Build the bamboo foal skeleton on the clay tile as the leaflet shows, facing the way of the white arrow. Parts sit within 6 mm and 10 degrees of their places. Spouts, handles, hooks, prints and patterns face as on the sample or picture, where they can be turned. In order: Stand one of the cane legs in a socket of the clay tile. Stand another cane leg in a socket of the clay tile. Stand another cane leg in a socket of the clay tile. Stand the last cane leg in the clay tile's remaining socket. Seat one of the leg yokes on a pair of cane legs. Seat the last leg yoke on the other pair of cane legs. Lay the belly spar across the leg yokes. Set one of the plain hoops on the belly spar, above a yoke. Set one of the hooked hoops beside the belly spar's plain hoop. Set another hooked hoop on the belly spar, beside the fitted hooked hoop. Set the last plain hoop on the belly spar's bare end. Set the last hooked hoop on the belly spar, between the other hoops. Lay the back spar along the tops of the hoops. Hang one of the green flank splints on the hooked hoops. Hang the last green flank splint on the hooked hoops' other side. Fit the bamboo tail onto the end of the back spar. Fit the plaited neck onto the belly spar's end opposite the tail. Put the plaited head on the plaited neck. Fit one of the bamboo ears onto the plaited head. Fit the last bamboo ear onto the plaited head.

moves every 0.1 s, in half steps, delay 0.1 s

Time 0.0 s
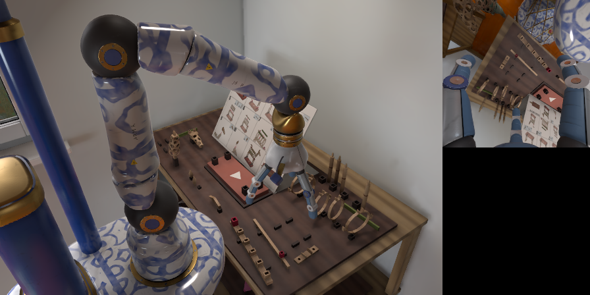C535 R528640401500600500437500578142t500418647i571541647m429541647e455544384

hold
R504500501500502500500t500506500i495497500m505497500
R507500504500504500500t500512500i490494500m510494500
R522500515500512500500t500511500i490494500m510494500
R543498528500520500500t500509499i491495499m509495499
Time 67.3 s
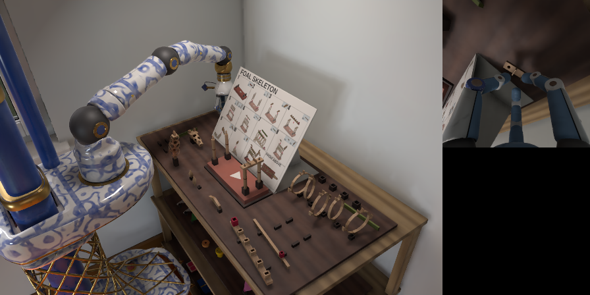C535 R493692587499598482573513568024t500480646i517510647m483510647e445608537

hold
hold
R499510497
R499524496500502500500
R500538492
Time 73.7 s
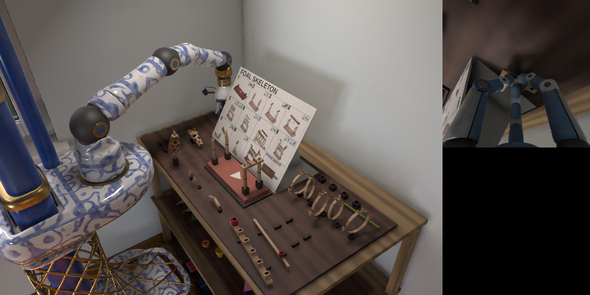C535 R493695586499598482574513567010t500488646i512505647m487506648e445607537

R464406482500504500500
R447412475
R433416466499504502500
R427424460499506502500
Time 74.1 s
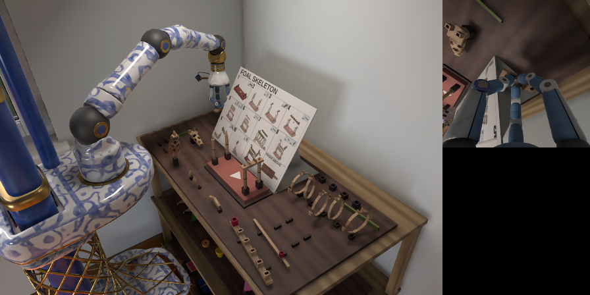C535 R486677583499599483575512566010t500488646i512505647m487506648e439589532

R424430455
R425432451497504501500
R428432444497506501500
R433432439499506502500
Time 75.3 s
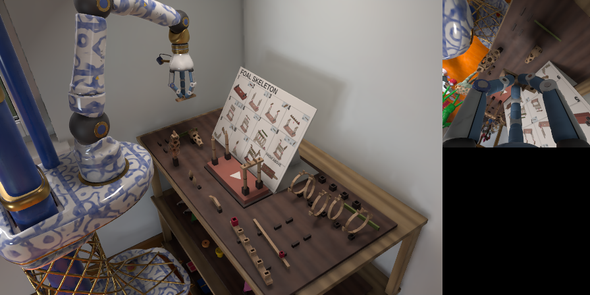C535 R457643542496599484582512557010t500488646i512505647m487506648e412548494

R570514417497506501500
R577526423498506499500
R577542434
R575554442498504499500
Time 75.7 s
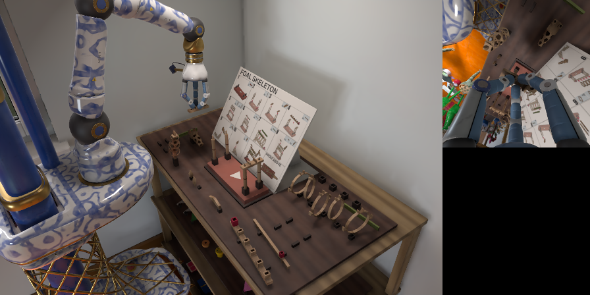C535 R471646524495598483584514553010t500488646i512505647m487506648e415548491

R564558455
R550554468501504498500
R529538480
R513520492
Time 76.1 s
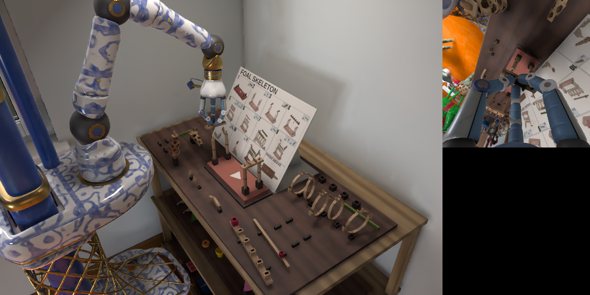C535 R484658514494598483585514550010t500488646i512505647m487506648e426553494

R504508499
R502502501
hold
hold
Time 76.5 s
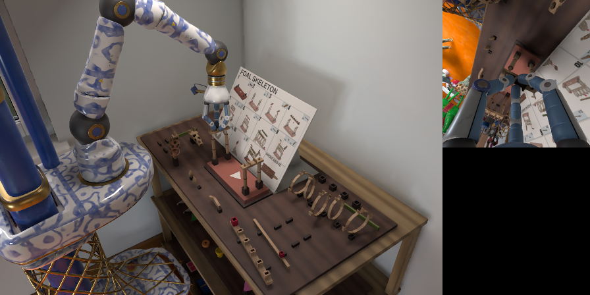C535 R486661513495598483586513550010t500488646i512505647m487506648e428554495

hold
R500502500
R500504500501500496500
R499506497502502494500
R497508497502504492500
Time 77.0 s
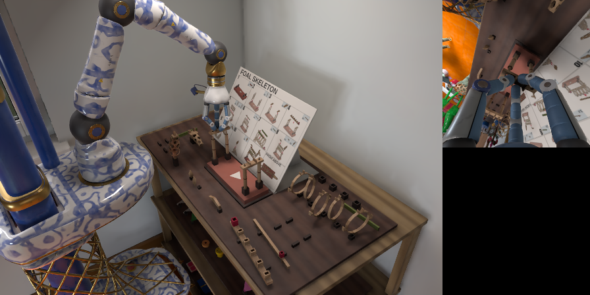C535 R486661513496599483586512550010t500488646i512505647m487506648e427553495

R499510497504502493500
R500510500
R502510501
R500512500
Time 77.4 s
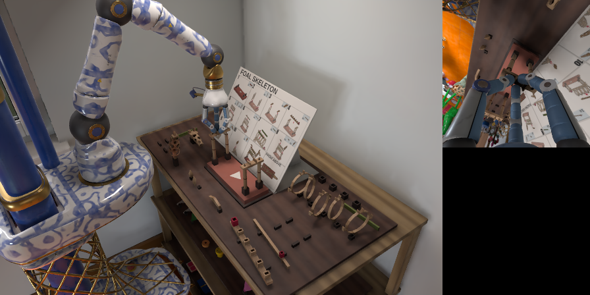C535 R486663513500599485587507549010t500488646i512505647m487506648e426553494

R498510499
R500506500
R500504500
hold
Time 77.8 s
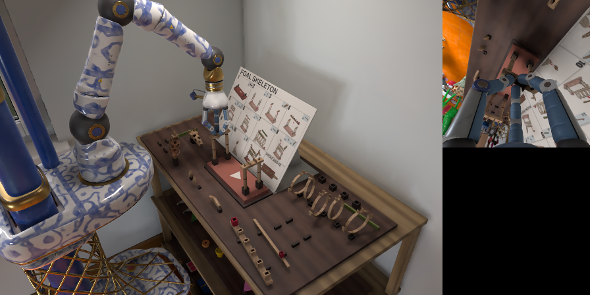C535 R486665513500599485587508549010t500488646i512505647m487506648e427553495

hold
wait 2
Rt500501499i495499498m506498497
R500498500t500499500i498501499m503500498
Rt500497501i501503500m500501499
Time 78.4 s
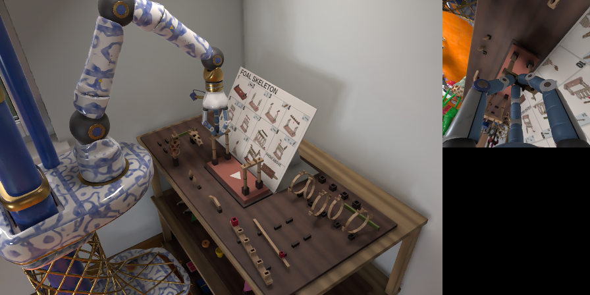C535 R486666513500599485587508549010t500488646i512505647m487506648e427553495

R500498500t500496501i502503500m499502499
Ri502503499m498502499
Ri502502500
Ri501501500
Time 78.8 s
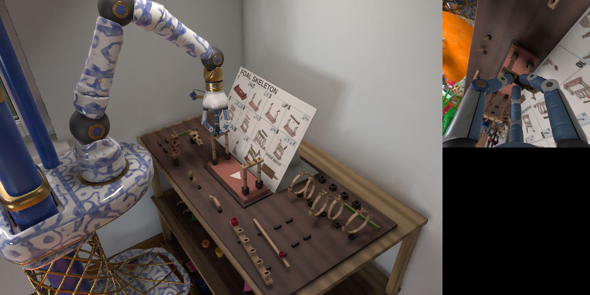C535 R486665513500599485587508549015t500484647i513507647m487508646e427553495

hold
R500498500
hold
R502494501t500497499i503501500m498501500
R506490502502500501500t500494499i506503500m495503500
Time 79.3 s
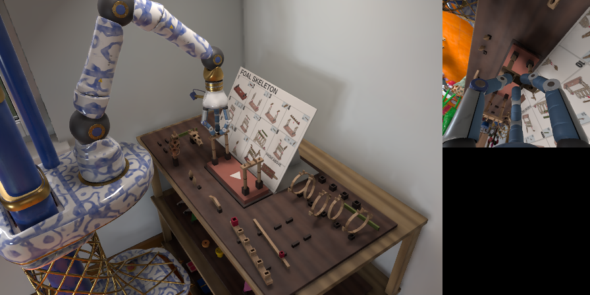C535 R486665513500599485587508549017t500483647i514508646m485509646e427553495

R510488503503500503500t500494500
R517492507507500504500
R524496510509498505500
R524498510510498507500
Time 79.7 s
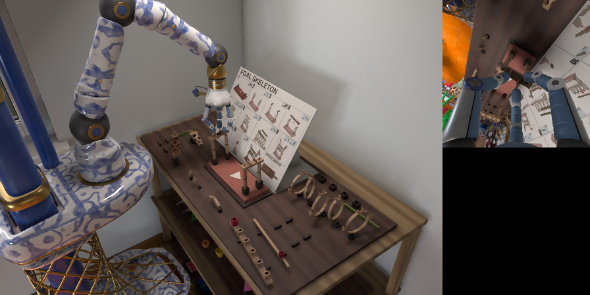C535 R489663514498599489587508550029t500477647i520511646m481511646e428553494

R522500509510498507500
R518500508507500504500
R511500504503500503500
hold
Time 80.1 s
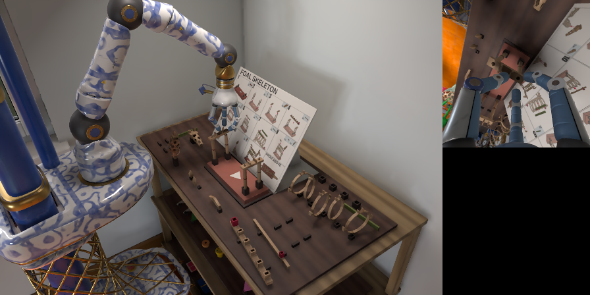C535 R493663516493600494586509551030t500477647i520511646m480511646e433556494

R502498501502500501500
hold
R500500500
hold
R500504500
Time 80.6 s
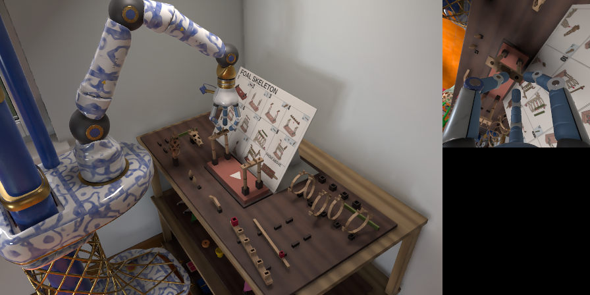C535 R494663516493600495586509551030t500477647i520511646m480511646e434556494

R500506500
R500510500
R501510498
R501510498
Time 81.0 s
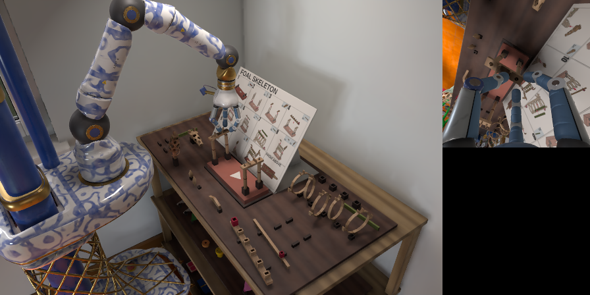C535 R494665516493600495586509551030t500477647i520511646m480511646e434556494

R500510500
R500512500
R500512500
R500512500
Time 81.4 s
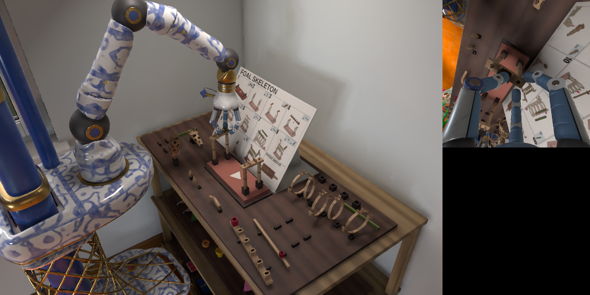C535 R493667516492600495586509551030t500477646i520511646m480511646e435557495

R500514500
R500512500
R500514500
hold
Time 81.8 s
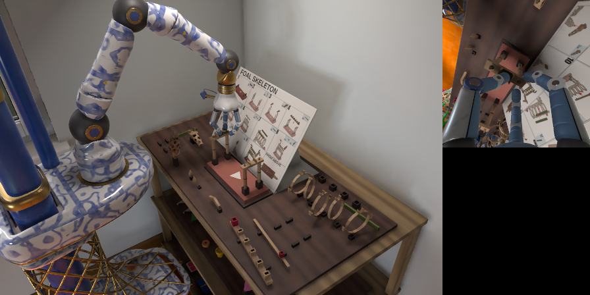C535 R493668516492600495586509551029t500478645i520511646m480511646e436558495

R502500501500500500500t500497502
hold
hold
hold
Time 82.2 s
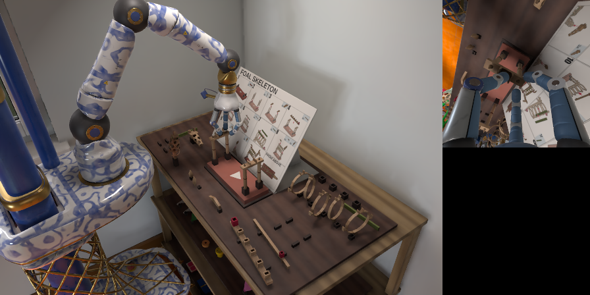C535 R494668516492600495586510551030t500477647i520511646m480511646e436558495

R500502500501500498500
hold
Rt500499501
R500496500
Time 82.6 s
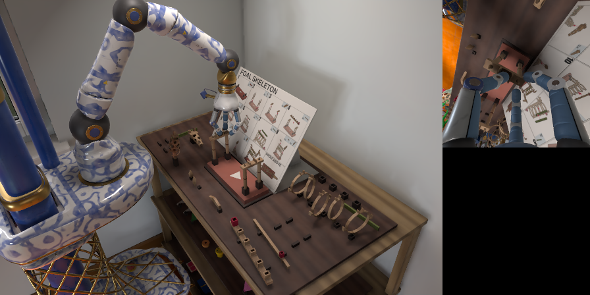C535 R493668516492600495586509551030t500477647i520511646m480511646e436558495

R499488502
R497472501
R496456501501502498500t500500499i501501500m499501500
R483452493501510498500t500498499i502502500m497502500
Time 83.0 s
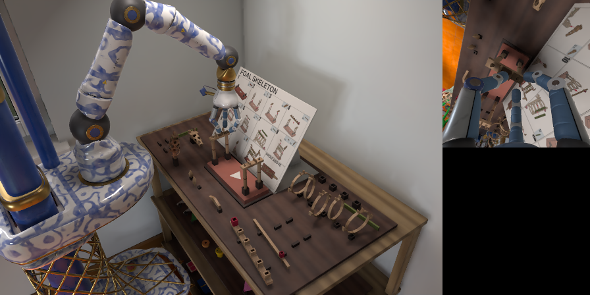C535 R493665516492600495586509551031t500476648i520511646m480511646e434557495

R472462483498518499500
R470476482498518499500i502501500
R477490486498514499500
R488498492499508502500
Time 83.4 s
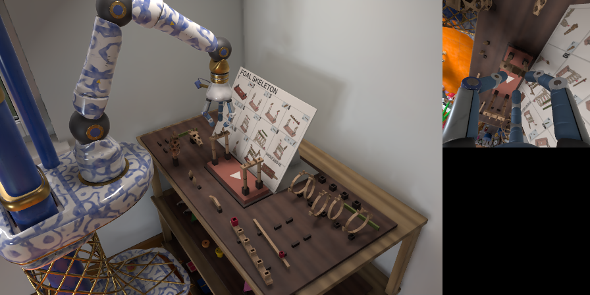C535 R488657513494600495591508541036t500474647i522513647m478513646e427552491

R497500497499504502500
hold
hold
hold
B500497500
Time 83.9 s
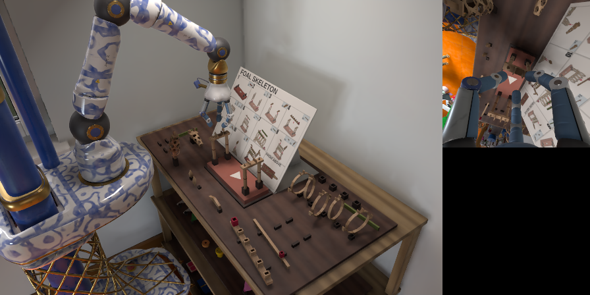C535 R487657513493600495592509538036t500474647i523513647m477513646e426552490

B499491500
B497483500
B496475500
B496468500
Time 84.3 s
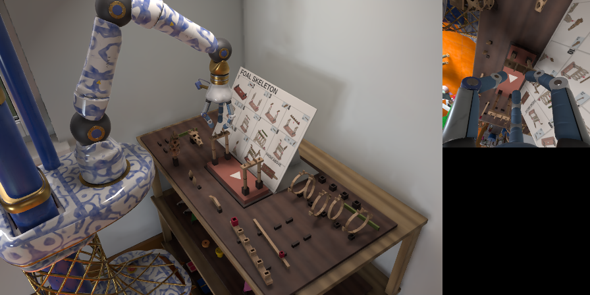C535 R489657511493600495592509538036t500474647i523513647m477513646e428552487

B495461500
B494456500
B493451500
B493449500
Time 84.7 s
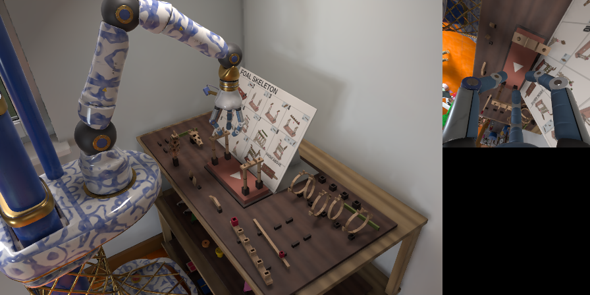C535 R497657496493600495592509538036t500474647i523513647m477513646e436552474

R500500500 B493446500
B492444500
B492444499
B492446499
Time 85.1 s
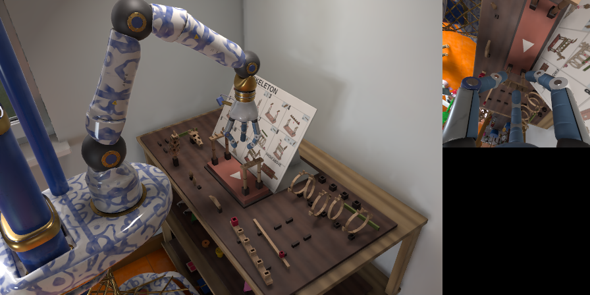C535 R509657477493600495592509538036t500474647i523513647m477513646e448552454

B493448500
B494452500
B494455500
B494460500
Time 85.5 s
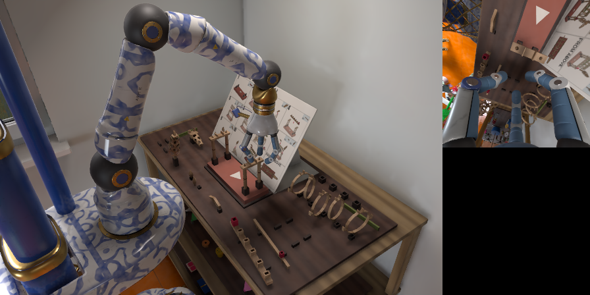C535 R520657457493600495592509538036t500474647i523513647m477513646e459552435

B495467500
B497474500
B498482500
B499490500
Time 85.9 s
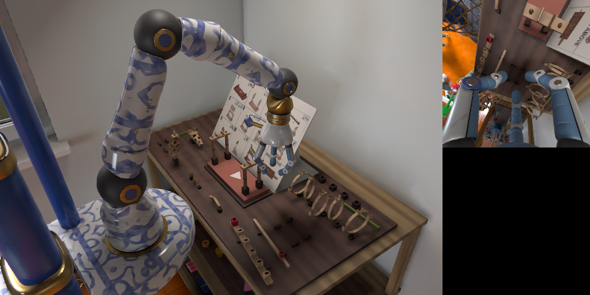C535 R527657445493600495592509538036t500474647i523513647m477513646e466552423

hold
hold
hold
hold
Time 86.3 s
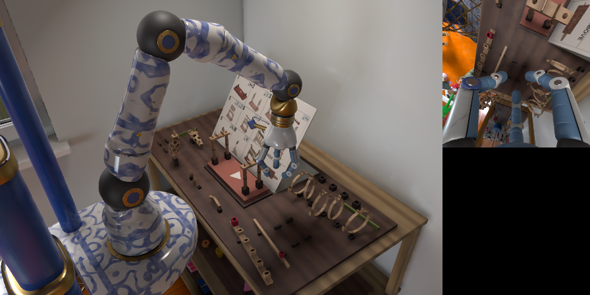C535 R529657443493600495592509538036t500474647i523513647m477513646e468552421

R499502497
R494508492
R486522479501500498500
R476538463
R468552450503500497500
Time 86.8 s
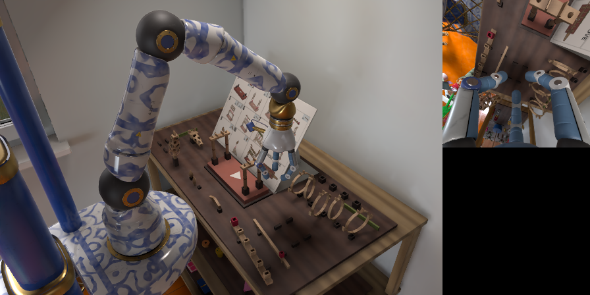C535 R528658442493600495592509538036t500474647i523513647m477513646e467551420

R462560442504500495500
R457564436504500495500
R455564436502500494500
R456564434502500494500
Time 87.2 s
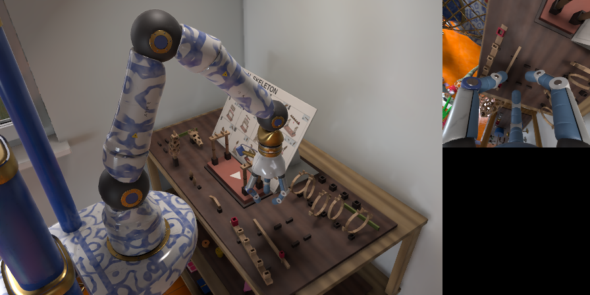C535 R520671429496600498592505539036t500474647i523513647m477513646e466550416

R457564436503500497500
R463556444503500497500
R471544457
R481526473
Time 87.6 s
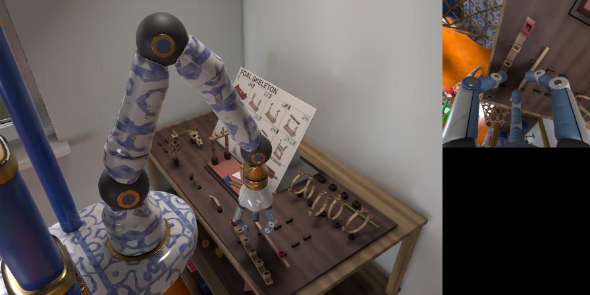C535 R511684416499600500592501539036t500474647i523513647m477513646e469551413

R490514486
R497506495
hold
hold
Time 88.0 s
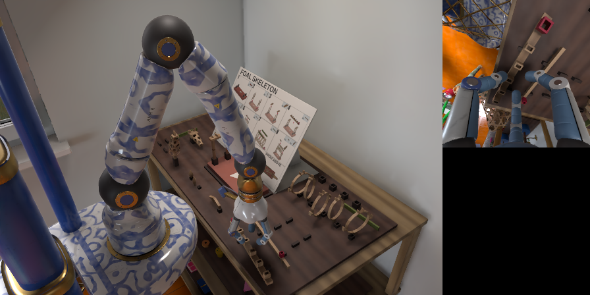C535 R508688412500600500592500539036t500474647i523513647m477513646e472552412

hold
hold
R500508500501500498500
R500518500
R500530500
